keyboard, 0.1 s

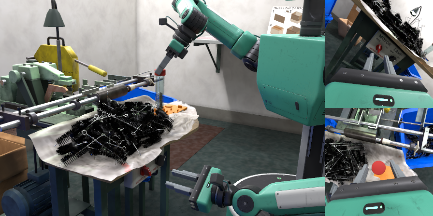R -7 189 1185, -56 82 5, 8 0 100, 65. L 37 432 813, -87 -1 49, 43 -51 74, 30. Base. Camera 1030, 0 27 96, 100 -2 0

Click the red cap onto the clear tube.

R> d1 r1
